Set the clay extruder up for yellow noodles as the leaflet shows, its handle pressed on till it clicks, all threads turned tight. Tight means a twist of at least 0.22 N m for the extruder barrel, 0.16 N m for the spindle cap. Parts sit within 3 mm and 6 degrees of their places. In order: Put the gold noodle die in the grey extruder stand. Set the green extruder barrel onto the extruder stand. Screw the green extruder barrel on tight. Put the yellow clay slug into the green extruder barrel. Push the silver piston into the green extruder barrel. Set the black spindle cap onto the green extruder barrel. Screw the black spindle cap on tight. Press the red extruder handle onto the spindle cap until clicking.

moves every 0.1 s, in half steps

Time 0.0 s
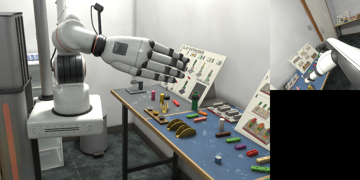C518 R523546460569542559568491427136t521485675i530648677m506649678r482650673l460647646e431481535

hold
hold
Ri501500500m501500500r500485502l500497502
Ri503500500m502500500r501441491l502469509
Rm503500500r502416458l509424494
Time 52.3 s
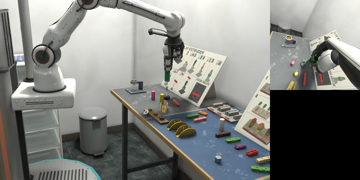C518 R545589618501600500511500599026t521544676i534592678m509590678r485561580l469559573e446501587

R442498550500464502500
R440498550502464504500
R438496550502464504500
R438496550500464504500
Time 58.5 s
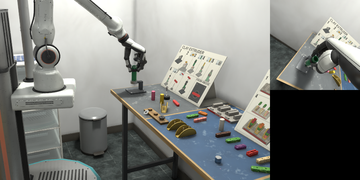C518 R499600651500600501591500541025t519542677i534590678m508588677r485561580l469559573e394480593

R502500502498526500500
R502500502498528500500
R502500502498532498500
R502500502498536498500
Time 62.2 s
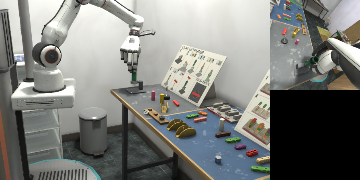C518 R499600651499600501479501402041t521535677i534598679m509598678r486559586l469556579e428496623

R496496496498398498500r500500505l501500502
R496496494500398498500r500500503l500500502
R496496494500398500500r500500503l500500502
R498498496500398498500l500500503
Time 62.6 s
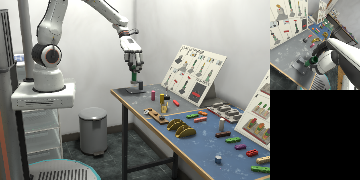C518 R499600651499600500563501422041t521535677i534598679m509597678r486557592l469556582e412486612

R498498496500400498500
R498498496500404498500r500500501l501500502
R498498496502408498500l501499501
R498498496502420498500
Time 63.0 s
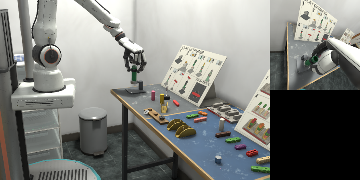C518 R499601650499600499599501483041t521535677i534598679m509597678r486557594l470556584e399481598

R498496496502436498500
R498498496502446500500
R500498496502454500500
R500496498502462500500
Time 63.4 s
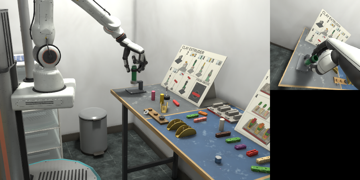C518 R499600650500600499597501523041t521535677i534598679m509597678r486557594l470555585e394480593

R500496498504470500500
R500498498504474500500
R502500498502476500500
R502500498500476500500
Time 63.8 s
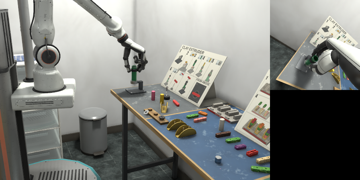C518 R499600650500600499591500542041t521535677i534598679m509597678r486557594l470555585e393480593

R500500498502476500500
R498498498502476500500
R498498500502476500500
R500498500502472500500
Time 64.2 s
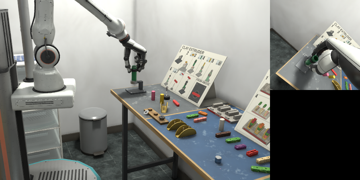C518 R499600650500600500581500559041t521535677i534598679m509597678r486557594l470555585e395480593

R502498498502470502500
R500498500502464502500
R500498500502458500500
R500498500502452500500
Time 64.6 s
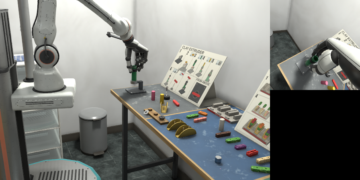C518 R500600650501600500560500580041t521535677i534598679m509597678r486557594l470555585e399481594

R502498500502440502500
R502500498500430502500
R502500498500420502500
R500500500502406502500
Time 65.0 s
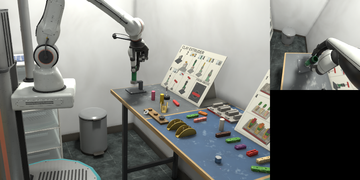C518 R500600651502600500507500600041t521535677i534598679m509597678r486557594l470555585e412484596

R500500500500400504500
R500502498500398504500
R498502498498412506500
R498502498498434506500
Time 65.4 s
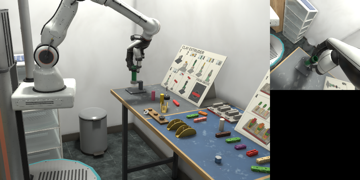C518 R500600651501600501441500581041t521535677i534598679m509597678r486557594l470555585e431492601

R498500498498460504500
R498500498
hold
R498500496498500502500
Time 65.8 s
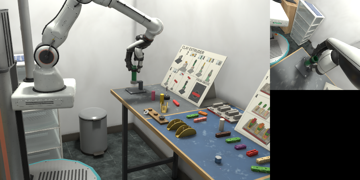C518 R500600651500600501432500573041t521535677i534598679m509597678r486557594l470555585e436495604

hold
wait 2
Rt500504500i500495500m500496500
R498498500500502500500t500506500i500493500m500494500
Ri500493500
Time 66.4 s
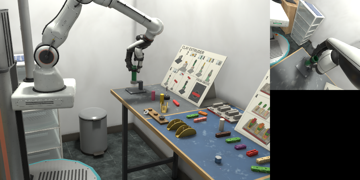C518 R500600651500600500432499573034t521539677i534594679m509594678r486557594l470555585e436495604

R498498498500504500500t500505500m500494500
R498498496500506500500t500500499i499499499m500494500
R498498496500508498500m500494500
R498498496500522498500t501506498i499493498m500498498
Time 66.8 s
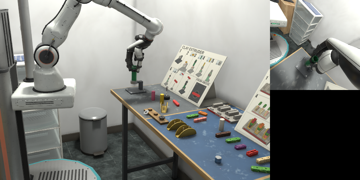C518 R500600651499600500434499575029t521540677i534592679m509590679r486557594l470555585e435494603

R500498496500542500500t502516497i499489498m500494497r500500496l500501497
R500498494500570500500t502525494i498485497m499490495l501501496
R498498494500592498500t503525493i498485496m499488495r500500496
R496498496500602496500r500500496l501501496
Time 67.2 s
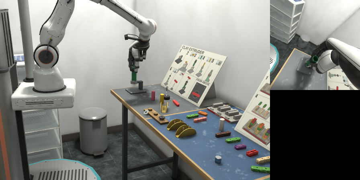C518 R500600651498600499479500598025t521543676i535591679m508589678r486557590l470556581e424488599

R496500496500602496500i497485495r500500496
R496500496500592496500r500501496l501501497
R496498496500578494500r500501496l500501497
R496500496498566494500
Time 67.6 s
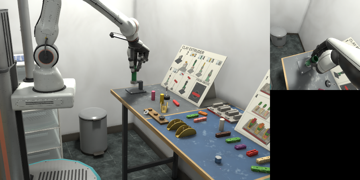C518 R500600650498600500541501591025t520543676i534590678m508589678r486558586l470557577e405482595

R496500496498556496500r499501496l500501497
R496500496498546498500
R498500496498538498500r499501497l500501497
R498500496498534498500
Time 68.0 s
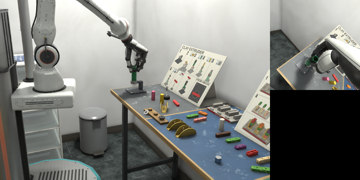C518 R500600650499600501576500565025t521543676i534591678m508589678r486559581l469559574e397481593

R498500496498528498500r500502498
R498500496498526498500
R498500496498524498500
R498500496498524498500
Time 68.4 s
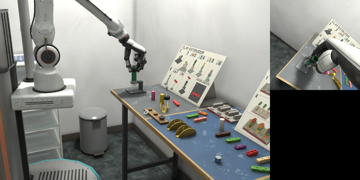C518 R500600650500600501588500548025t521543676i534591678m508589678r486560580l469559572e394480593

R498500494498524500500
R498500494498524500500
R498500494498524500500
R498500496498528500500
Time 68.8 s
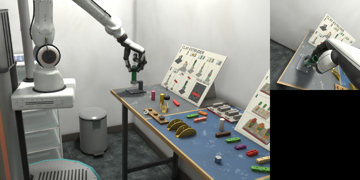C518 R499600650500600501595500531025t522543676i534591678m508588678r486560580l469559572e393480593

R498500496498534500500
R498500496498540500500
R498500496498552500500
R498498496498560500500
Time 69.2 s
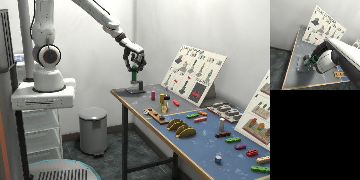C518 R499600651500600501600500499025t522543676i534591678m508588678r486560580l469559572e395480594

R498498496496570500500
R500498496496584500500
R500498498498594500500
R500498498498598500500
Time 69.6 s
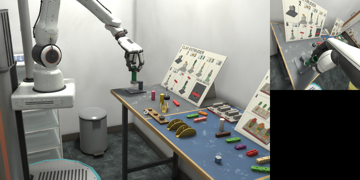C518 R499600651501600501581500441025t522542677i534590678m508587677r486560580l469559572e404483604

R500498498498602502500
R500498500498602502500t501526492m500492496r500501499
R500498500498604502500
R500498500500604502500
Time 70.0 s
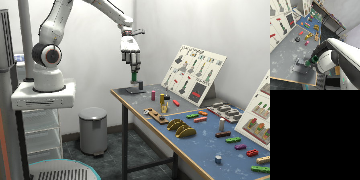C518 R499600651501600500515500401025t520542676i534589678m508587677r486561579l469559572e420491620

R500498500502602502500
R502498500502602502500
R502498500502602502500
R502498498502602502500
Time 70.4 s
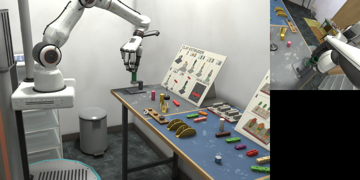C518 R499601652501600499440500420025t519542676i534589678m508588677r486561579l469559572e435501624

R502498498502594502500
R502498498504574502500
R502498498504548500500t506525493m500489496
R500496498504522500500
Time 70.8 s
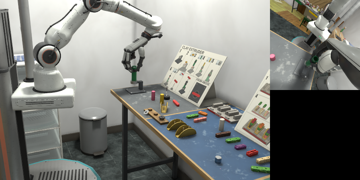C518 R499601652500600498407499462025t518543676i534589678m508588677r486561579l469559572e443505621

hold
hold
Rt503515496i498492498m500494498
R500498498502498500500t500503500i500499500m500499500
R500498498502494500500t500499500i500501500m500501500
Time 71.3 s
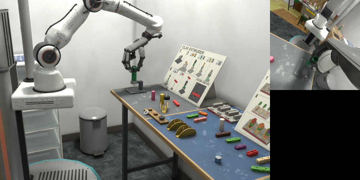C518 R499601652500600499405499468026t519542676i534590679m508589678r486561579l469559572e443505620

R500498498502486500500t500499500i500501500m500501500
R498498498502462500500t500498499i500502499m500502499
R498498500502438500500t500498500i500502500m500502500
R496498500500418500500t501494500i500506500m500507500r500498503l501498503
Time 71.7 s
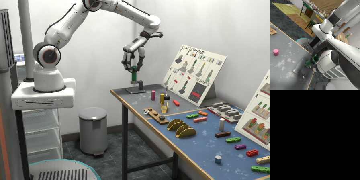C518 R499600652500600500418500443032t519539676i534593678m508591678r486561579l469559572e440504623

R496498498500404500500t502496500m501507500r500499505l500498505
R496498496500398500500i499503500r500496507l501496506
R496498496498396500500t501500500m500501500r500498508l501498507
R496496496498396500500r500500506l501500505
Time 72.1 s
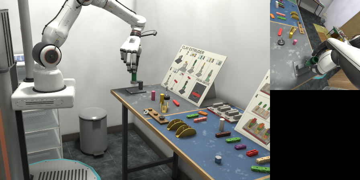C518 R499601651500600500479500402041t521535676i534597678m509598678r486557587l470555579e428496623

R496496496500398500500m500499500r500500506l500501504
R498498496500398500500r500500503l500500503
R498498496500398498500r500500503
R496496498500398498500r500500502l501500502
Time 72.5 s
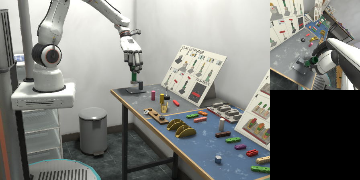C518 R499601651499600500547500412041t521535676i533597678m509597678r486557592l469556583e412486613

R496496498502400500500
R498498496502402500500
R498498496502406498500
R498498496504422498500
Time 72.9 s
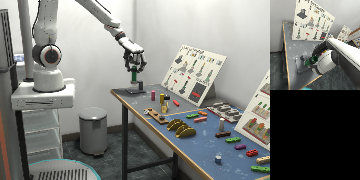C518 R499601650499600499597500477041t521535676i533597678m509597678r486557594l470556585e399481598

R498498496504436500500
R500498498504446500500
R500498498504456498500
R500496498502464498500
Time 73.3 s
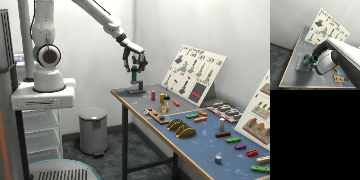C518 R499601650499600499599501516041t521535676i533597678m509597678r486557594l470556585e394480593

R500496498502470500500
R500498498502474500500
R502498498504476500500
R502498500504478500500
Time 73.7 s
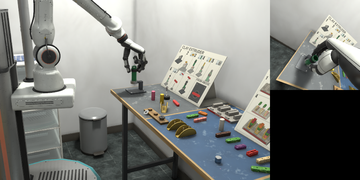C518 R499601650500600499592500540041t521535676i533597678m509597678r486557594l470556585e393480593

R500498500502478500500
R500498498502476500500
R500498498502476500500
R500498500502474500500
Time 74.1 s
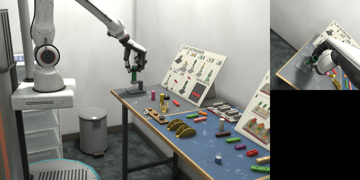C518 R499601650500600500583500556041t521535676i533597678m509597678r486557594l470556585e395480593

R500498500502470500500
R502498500500464500500
R502498498500458502500
R500498500502452502500
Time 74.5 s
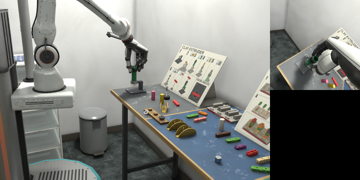C518 R500600650501600499568500573041t521535676i533597678m509597678r486557594l470556585e399481594

R500500498502442500500
R502500498502432500500
R502500500502420502500
R502500500500406504500
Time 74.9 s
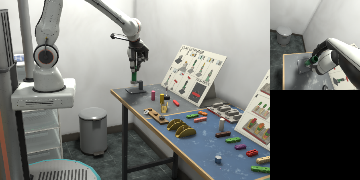C518 R500600651502600500518500598041t521535676i533597678m509597678r486557594l470556585e412483596

R500500498500400504500
R500500498500398504500
R500502498498410504500
R500502498498432506500
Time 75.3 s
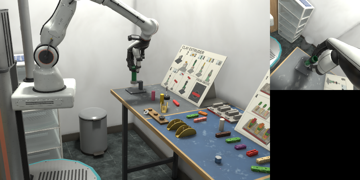C518 R501600651502600501447500585041t521535676i533597678m509597678r486557594l470556585e431491601

R498500498498458506500
R498500498496482504500
hold
hold
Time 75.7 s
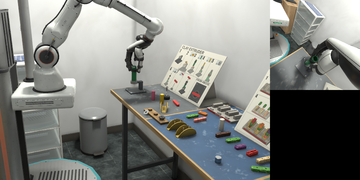C518 R500600651500600500431500573041t521535676i533597678m509597678r486557594l470556585e436495604

hold
hold
Rt500505500i500493499m500495500
R498498498500502500500
Ri500494500m500495500
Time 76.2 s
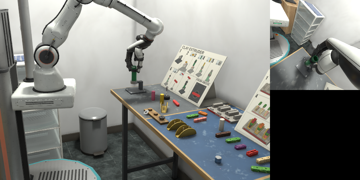C518 R500600651499600500432500573033t521539677i534593678m509594678r486557594l470556585e436495604

R498498496500504500500t500504500i500501500m500495500
R498498496500506500500t500504500i500501500m500495500
R498500498500508498500t500504500m500499500
R498500498500522498500t501504499i500494499m500498499r500500499l500500499
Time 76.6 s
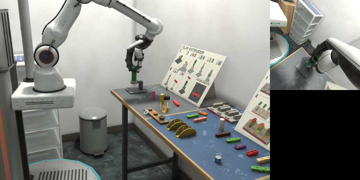C518 R500601651500600500435500576030t521542677i534594678m509591678r486557594l470556585e435494604

R498498496500542500500t502513496i499490498m499493497r500500496l500500497
R496498496502570500500t503522493i498487496m499489495l501500496
R496498496502592498500t504523493i498487496m499488495r500500496l501501496
R496498494500602496500t504523493i498486496m500490496r499500496l501501496
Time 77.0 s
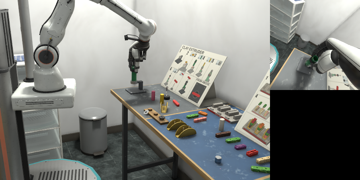C518 R501601651499600500480500598025t520544676i534592678m508588677r486557590l470556581e424488599

R496496496500602496500r499500496
R494496496500590496500r500501496l500501497
R494498496500578496500m500491497r500501496l500501497
R494498498500566496500
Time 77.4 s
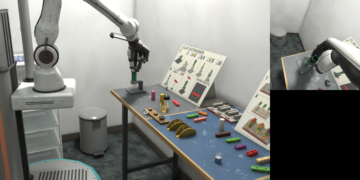C518 R500601650498600500547501588025t520544676i535592678m509588677r486558585l470558577e406482595

R494498498498554496500r500501496l500501497
R496498498498546498500
R496498498498538498500t505523493r500501497l500501497
R496498498498532498500r499502498
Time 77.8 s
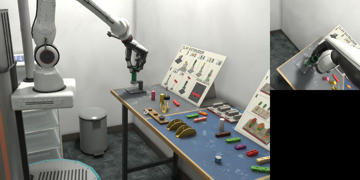C518 R500601650499600500574501568025t520544676i535592678m509588677r486559582l469559574e397481593

R496500498498530498500
R496500498498526498500
R496498498498524498500
R498500498498524500500
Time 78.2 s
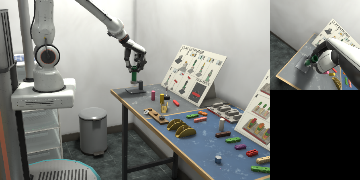C518 R500601650500600500588500548025t521544676i535592678m509588677r486560580l469559572e394480593

R498500498498522500500
R498498498498522500500
R498498498500524500500
R498500498500528500500
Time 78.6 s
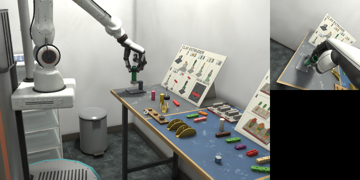C518 R499601650500600501595500532025t521544676i535592678m509588677r486560580l469559572e393480593

R498498498498534500500
R498498498498540500500
R498498498498550500500
R500498498498560498500
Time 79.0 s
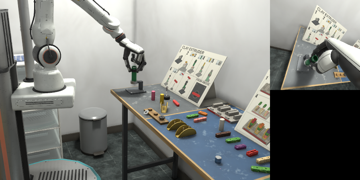C518 R499601650500600501600500501025t522544676i535592678m509587677r486560580l469559572e395480594

R500498500498570498500
R500496500498582500500
R502496500498592500500
R502496500498598500500
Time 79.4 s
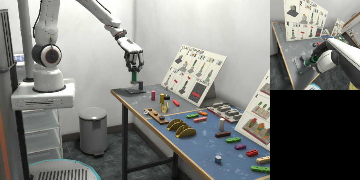C518 R498601651501600500582500443025t522543676i535591678m509586677r486560580l469559572e404482604

R502496500500602502500
R502496500500602502500m500494497r500501499
R504496500498602502500
R504496500500604502500
